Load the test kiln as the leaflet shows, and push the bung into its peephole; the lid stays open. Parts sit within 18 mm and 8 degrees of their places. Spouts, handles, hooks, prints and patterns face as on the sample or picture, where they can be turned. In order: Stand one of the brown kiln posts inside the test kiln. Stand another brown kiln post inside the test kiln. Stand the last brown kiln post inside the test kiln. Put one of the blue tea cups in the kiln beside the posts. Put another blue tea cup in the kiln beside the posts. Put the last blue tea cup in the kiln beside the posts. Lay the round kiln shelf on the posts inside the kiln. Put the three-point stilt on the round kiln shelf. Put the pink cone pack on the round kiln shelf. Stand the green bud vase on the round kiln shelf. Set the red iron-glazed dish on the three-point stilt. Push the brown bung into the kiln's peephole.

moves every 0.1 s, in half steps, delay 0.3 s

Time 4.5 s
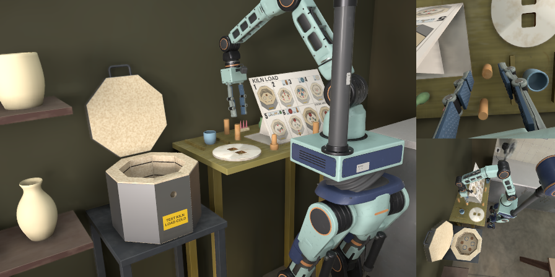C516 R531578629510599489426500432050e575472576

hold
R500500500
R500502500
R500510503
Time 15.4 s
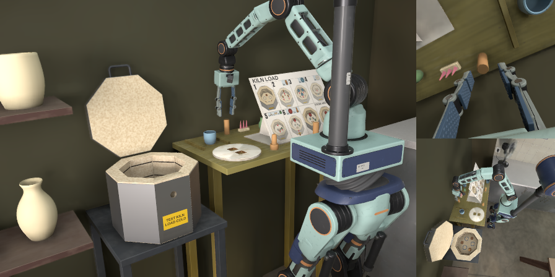C516 R519581654495599513408500462050e570477581

hold
hold
R500508500
R500520500
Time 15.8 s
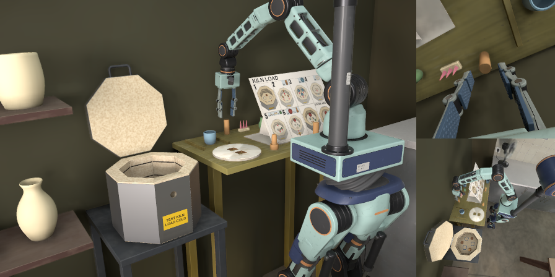C516 R519583655495599514408501462050e569477581

R500532500
R501536498498500499500
R501532498
R500524500500500500460
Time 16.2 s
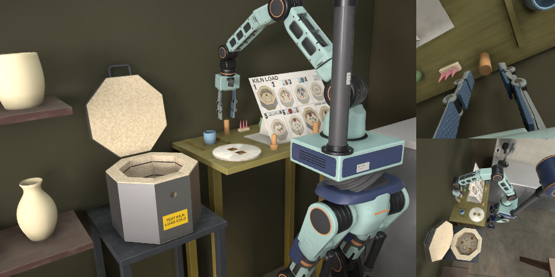C516 R519586655495599514408501462050e569478582

R500514500500500500460
R498506499500500500460
R498502499500500500460
hold
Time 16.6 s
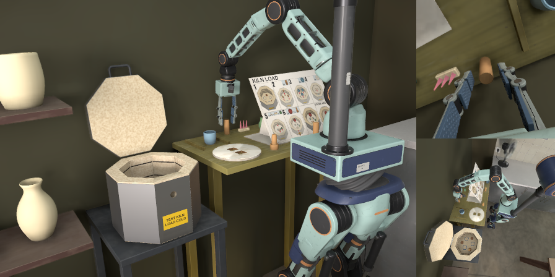C516 R519592655496599513408501462045e567480584

hold
hold
hold
R500488500
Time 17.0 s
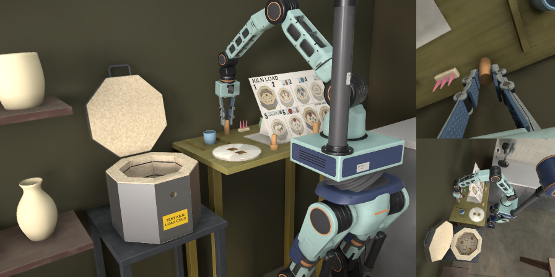C516 R519592655496599513408501462024e567481584

R498474499
R492450491500496500500
R480436478500494500500
R461436456500492500500
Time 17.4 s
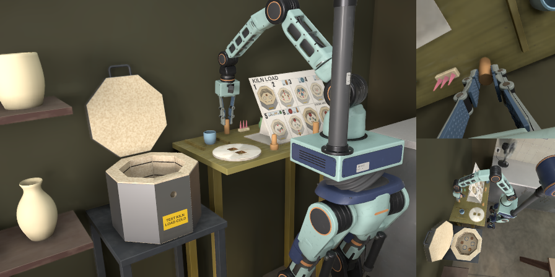C516 R519591655496599513408501462023e567480584

R442450438500490500500
R434468426500488500500
R431478424500486500500
R432488422500486500500
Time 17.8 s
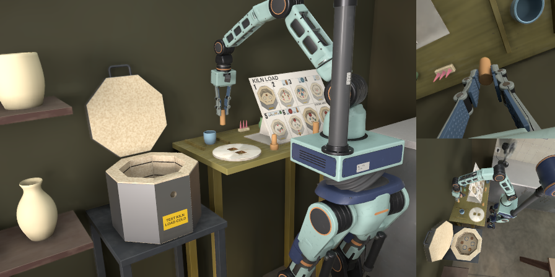C516 R513578648495599513410501457023e569476578

R431494421500486500500
R430498422499484502500
R430500422499484502500
R431500424500484500500
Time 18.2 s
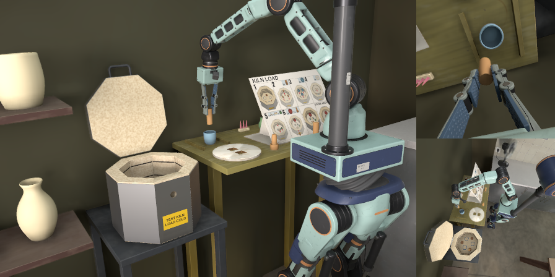C516 R498574631494599513414501448023e566474571

R431500424500484500500
R429500419499482502500
R429500419499482502500e464520472
R431500424500484500500e462522471
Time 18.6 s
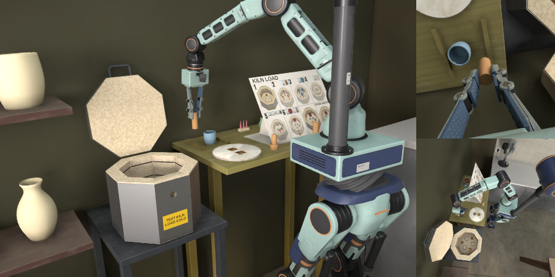C516 R482574615492599512421501439023e561476566

R432500422500486500500
R430502422500486500500
R430504422499486502500
R431510424499488502500
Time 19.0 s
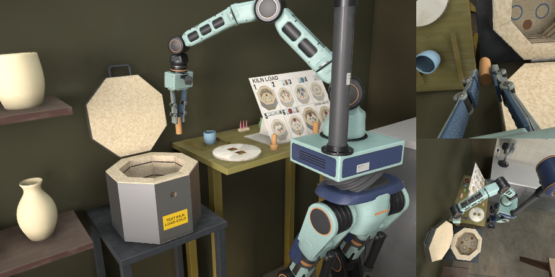C516 R467574597491599510430501429023e553480560

R432516422499490502500
R434530426502494501500
R437542432502496501500
R453556447
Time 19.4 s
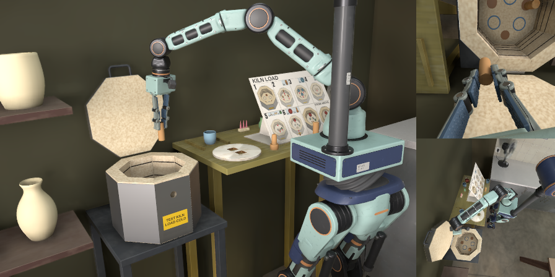C516 R452575580490599509437501423023e543488555

R469564466499498502500
R484552484
R494532495
R500514500
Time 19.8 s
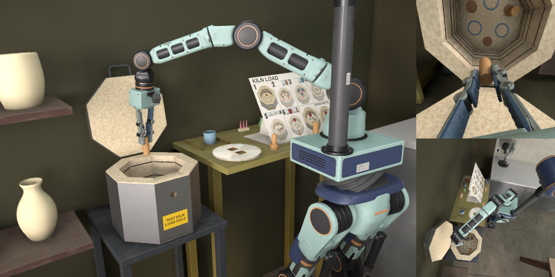C516 R440586567490599510439502421023e533500550

hold
hold
hold
hold
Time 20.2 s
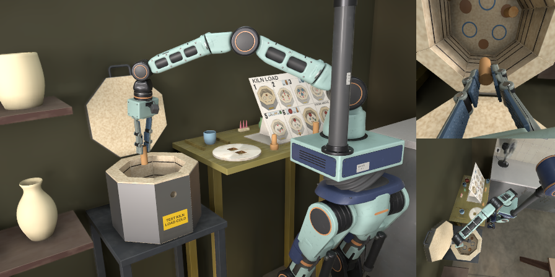C516 R438592565489599509439501420023e531504549

R500510500
R501524498
R501546498
R500562500
R499574502
R500578500500502500500
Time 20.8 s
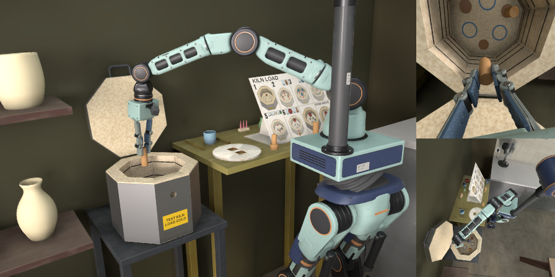C516 R438595565490599509439501421023e530505549

R500574500
R500572500
R500560500
R500550500
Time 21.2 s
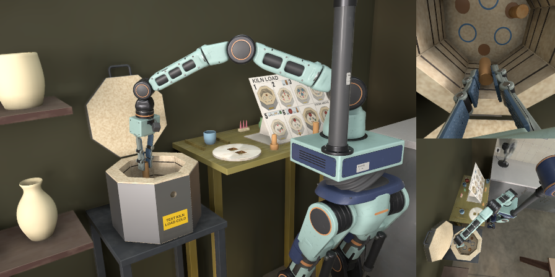C516 R438610565490599509439501421023e527511549

R500542500
R500536500
R500526500
R500516500500500500512
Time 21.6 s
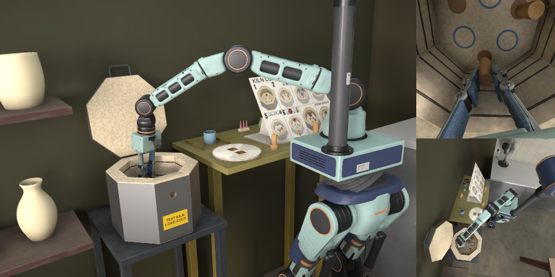C516 R438624565490599509439501421023e525518549

hold
R500500500
hold
hold
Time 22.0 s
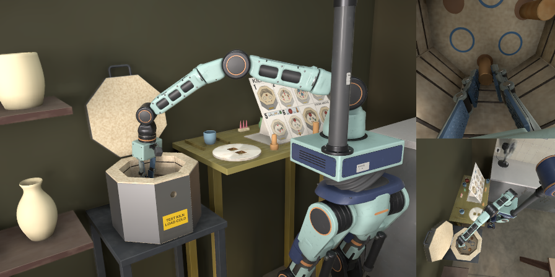C516 R438630565490599509439501421027e523522550

hold
R500488500
R500472500
R500444500
R501422498
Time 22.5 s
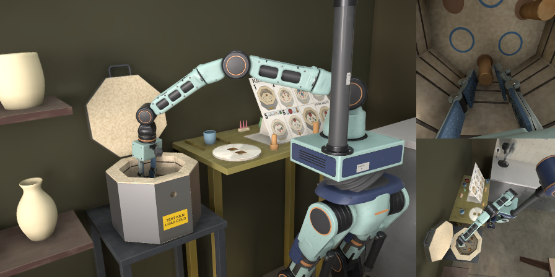C516 R438630565490599509439501421036e523522550

R500404500
R504400501
R512398502500498497500
R523398504
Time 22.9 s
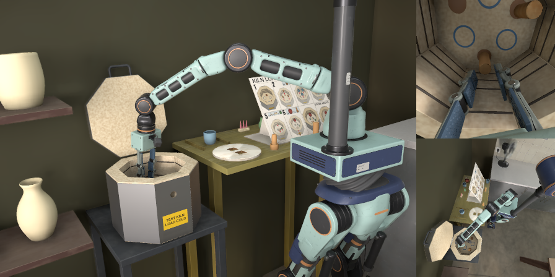C516 R438618565489599509439501421036e526515549

R541406511498498499500
R558416515498498499500
R575430516500498497500
R586448515500496497500
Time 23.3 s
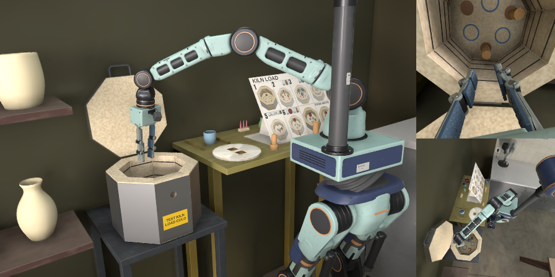C516 R441596566490599509439501420036e532503549

R595464520498496496500
R601476523
R604488522498498496500
R607496519498496496500
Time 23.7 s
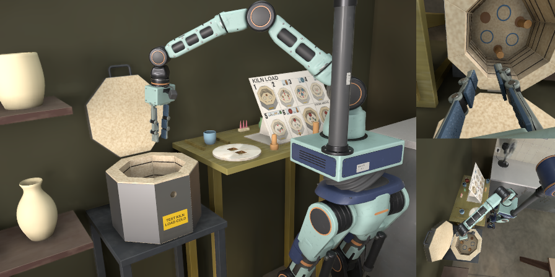C516 R456581569490599508441501419036e546484551

R607500522498496496500
R606500524498498496500
R604500525498498496500
R602500525500496494500
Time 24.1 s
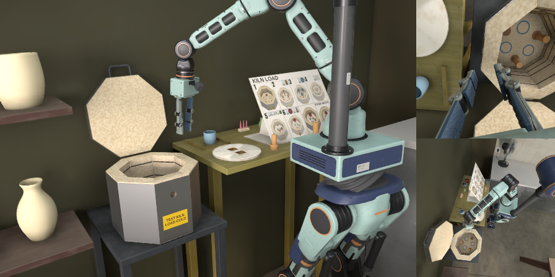C516 R479577574491599507443501418036e562471552

R602500528500496494500
R600500530498498496500
R604500532498498496500
R604500532498496496514
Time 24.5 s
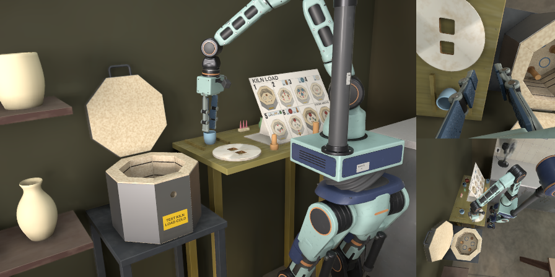C516 R502578579493600505445501417036e578463551

R601500533498496496500
R601500535498496496500
R598500536498498496500
R598500538500498494500
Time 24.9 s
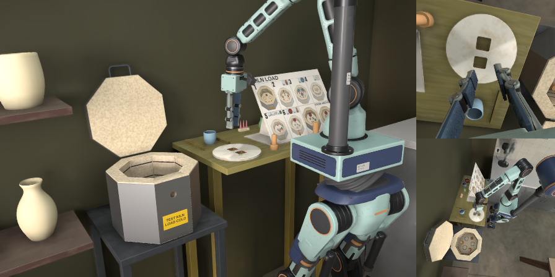C516 R524578586494600504447500415037e592459549

R600498540500498494500
R601498541498496496500
R600500543
R599500544498498496500
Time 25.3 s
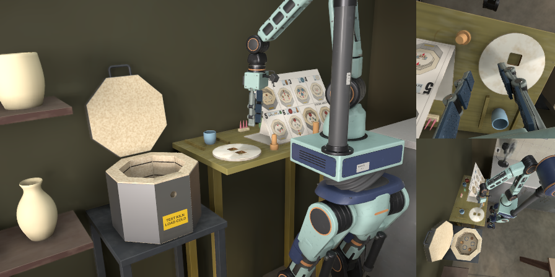C516 R546578593496600502449500414050e604457546

R596500544500498494500
R593500545501498496500
R598500546501498496500
R599502547500498497500
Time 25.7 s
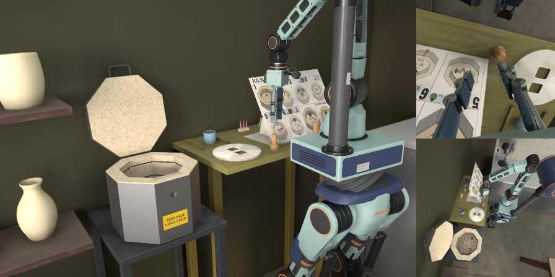C516 R568578602497600500451499413049e610457543

R599506547500498497500
R595508546
R587512542501498496500
R576516538
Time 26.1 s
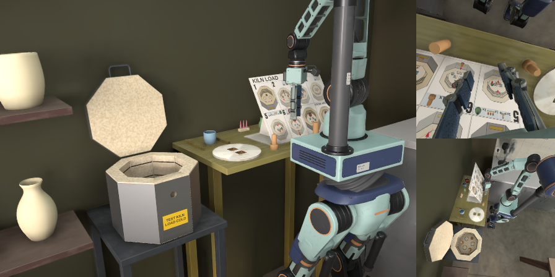C516 R589578611498600500452499412049e612457544

R550520524
R525520513
R509512505
hold
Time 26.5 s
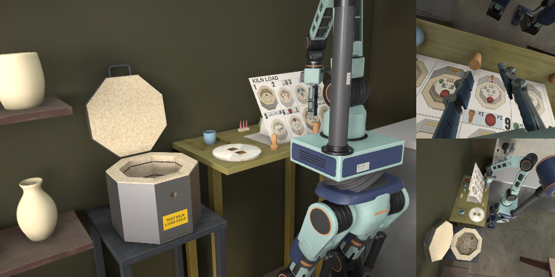C516 R608580620499600500454499411050e609457551

hold
R498500499
hold
hold
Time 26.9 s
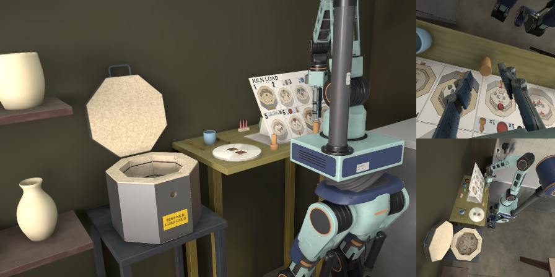C516 R612583622500600500454500411050e607458554

R499510502
R499520502
R499530502
R499536502e476508532
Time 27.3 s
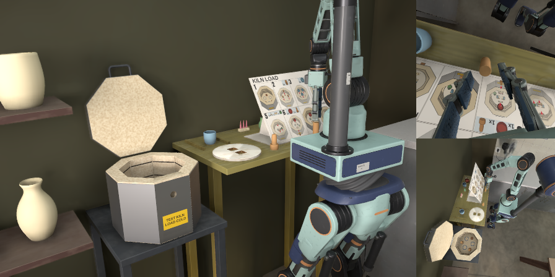C516 R612583622500600500454500411050e607458554

R500534500
R500524500500500500460
R501514498499502502460
R500506500500500500460
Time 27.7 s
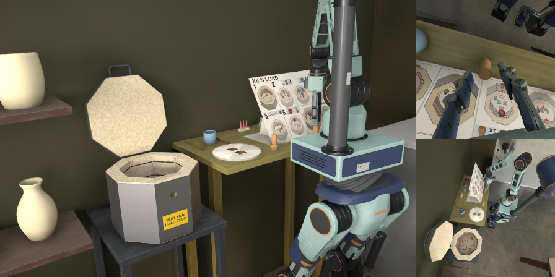C516 R611589622500600500454500411050e604459559

R499502502500500500460
R500500500500500500468
hold
R500500500
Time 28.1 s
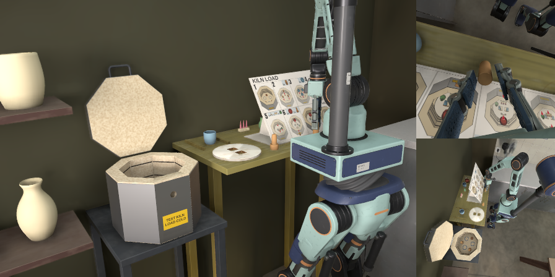C516 R611593622500600500453500412032e602460562

hold
hold
R500486500
R498470499
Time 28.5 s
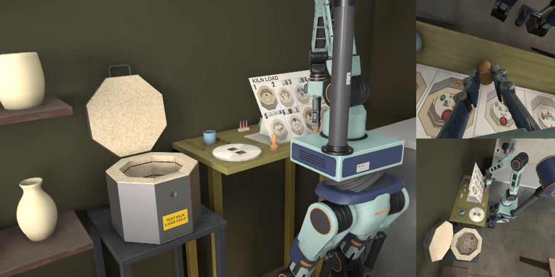C516 R611593622500600500453500412023e602460562

R487446494500498500500
R472428487500494500500
R448428475500492500500
R426444464500492500500
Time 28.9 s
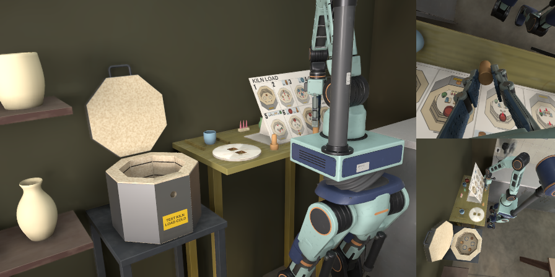C516 R611590622500600500453500412023e603459560

R408462457499490502500
R402474452499488502500
R402486452499488502500
R401494450499488502500
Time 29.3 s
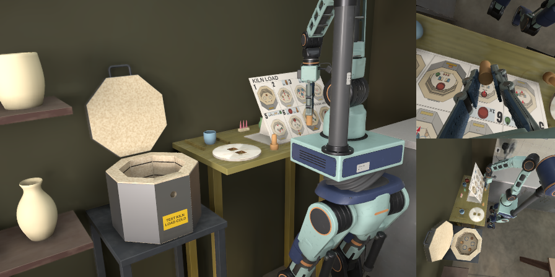C516 R601576617500600500458501409023e612457545

R398500450497486503500
R398502450497486503500
R401502450499486502500
R401500450499486502500
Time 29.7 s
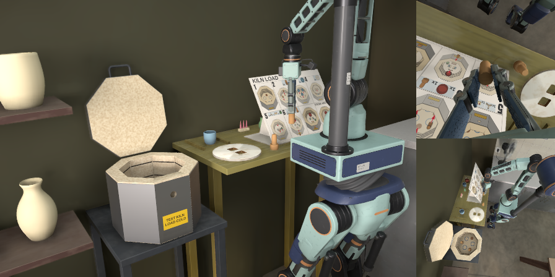C516 R580572607501600501466501406023e615457540

R398500450499484502500
R401502453499486502500
R402502452497486503500
R401500450497484503500
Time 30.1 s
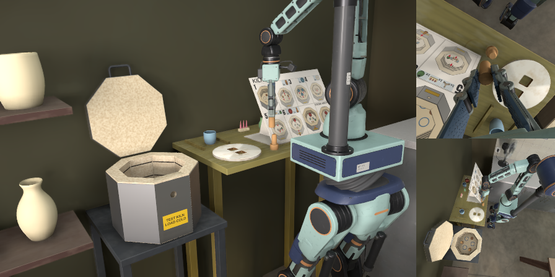C516 R558572596501600500476501403023e610457542

R398500451499484502500
R398500450499486502500
R401500453499486502500
R399500452500486503500
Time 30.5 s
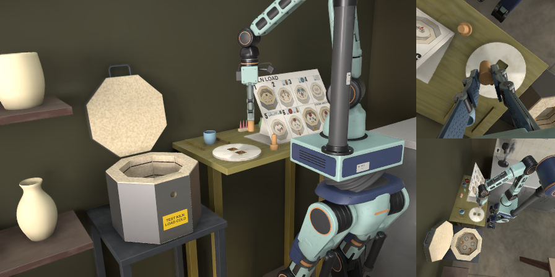C516 R536572586501600500487500401023e600457546

R402502452500488503500
R399500452499488502500e431524502
R399502452499488502500
R402506452499488502500
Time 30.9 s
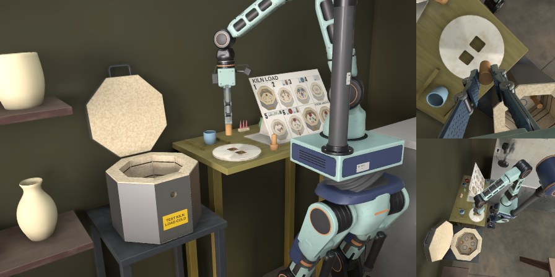C516 R514572575501600500498500400023e586460550

R402510452500490503500
R402520454500492503500
R407534455500494503500
R417550459499496502500
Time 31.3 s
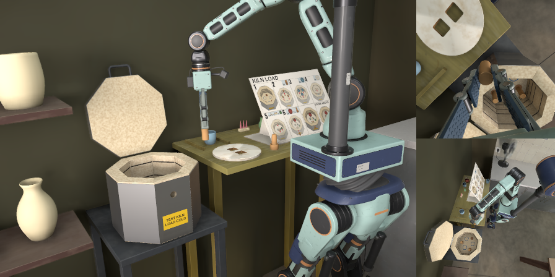C516 R492572565501600500507500400023e570467550

R435566469
R457574480
R479558490500500503500
R494536498
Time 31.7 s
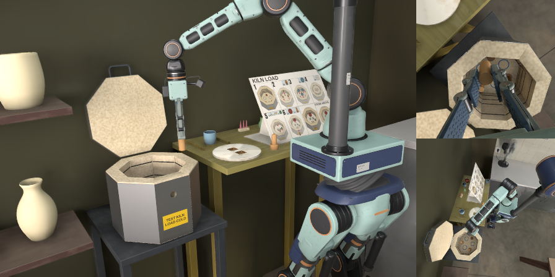C516 R472579555502600500512500401023e553478549

R502518501
hold
hold
hold
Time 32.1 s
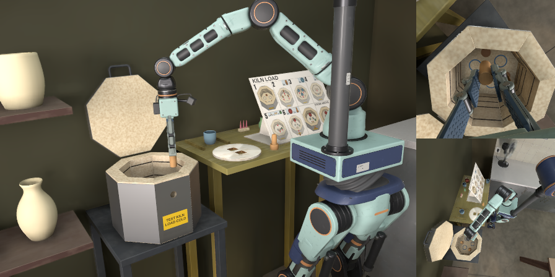C516 R466592552501600500513500401023e545485549

R500510500
R502524501
R502544501
R500562500
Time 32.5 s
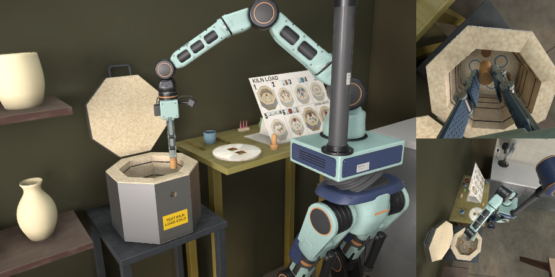C516 R466592552500600500513500401023e545485549

R500574500
R500578500
R500576500
R500570500
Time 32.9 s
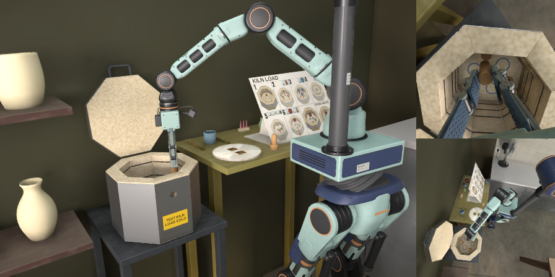C516 R466604552501600500513500401023e542488549

R501562498
R501550498
R502542501
R499534502
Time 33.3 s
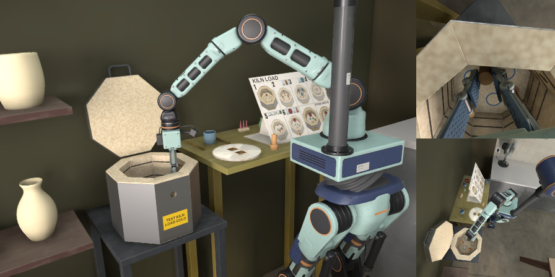C516 R466620552501600500513500401023e536496550

R500524500
R500514500500500500512
R500506500
hold
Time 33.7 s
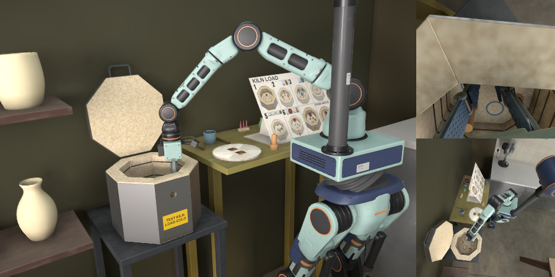C516 R466629552501600500513500401023e532501550

hold
hold
hold
R500488500
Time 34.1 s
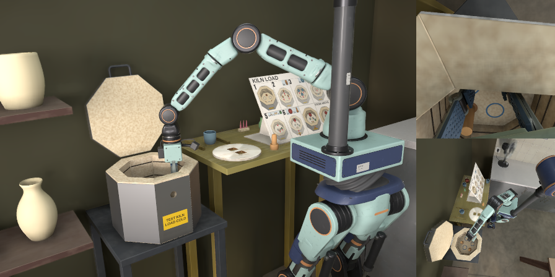C516 R466630552501600500513500401036e532503550

R500470500
R500444500
R500420500
R502404501500502500500
R503398503500506500500
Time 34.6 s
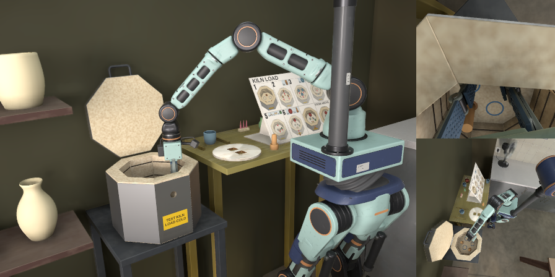C516 R466627552501600500513500401035e533501550

R505394507500510500500e539450488
R510392513501514498500
R516398527501518498500
R523404541500520500500
